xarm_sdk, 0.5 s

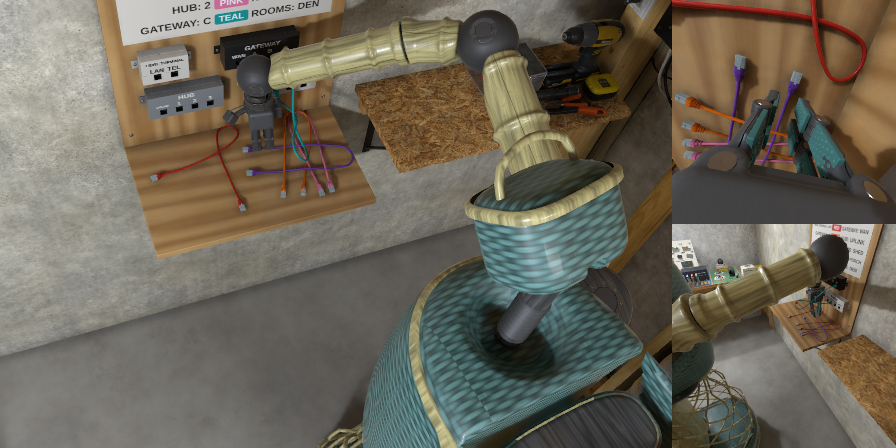R 832 19 953, 6 -12 -99, 96 -28 9, 23. Base. Camera -175 522 2260, 45 -35 -82, -46 -88 12
arm.set_servo_cartesian([831.5, 19.4, 952.8, 174.8, 5.6, 73.1])
arm.set_gripper_position(173)
base.move(0.0, 0.0, 0.0)

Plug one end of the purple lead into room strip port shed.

arm.set_servo_cartesian([838.3, 26.8, 932.6, 174.8, 5.6, 70.5])
base.move(0.1, 0.0, 0.0)
